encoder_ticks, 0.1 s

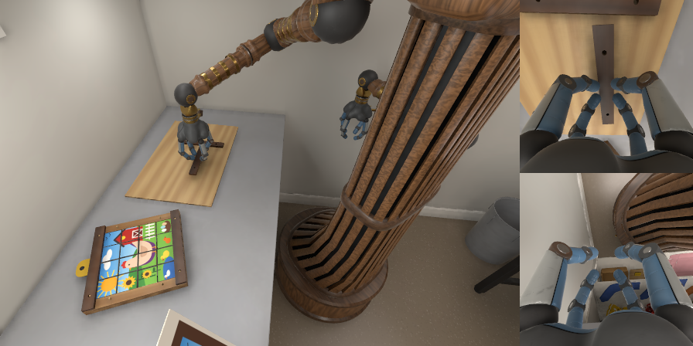R joints -1 -36 1 138 1 -102 -89, 266 -242 23, 0 0 -100, 1 100 0, 50, tips 0 -35 178, 35 0 179, 0 35 179, -35 0 179. L joints -24 71 117 109 -61 -73 0, 485 492 56, 0 0 -100, 8 -100 0, 30, tips 0 25 176, 24 -6 175, 4 -24 176, -25 6 175. Torso joints 449. Base. Camera -362 755 785, 59 -41 -70, -56 -83 2
2034,1640,2059,3618,2056,885,1036,50,0,-35,178,35,0,179,0,35,179,-35,0,179,1771,2853,3380,3293,1348,1218,2053,30,0,25,176,24,-6,175,4,-24,176,-25,6,175,449,0,0,2048

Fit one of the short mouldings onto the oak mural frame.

2034,1640,2059,3618,2056,885,1036,49,0,-35,178,34,0,179,0,34,179,-34,0,179,1787,2846,3365,3314,1351,1191,1990,15,0,17,172,12,0,169,-1,-12,169,-13,0,169,449,0,0,2048
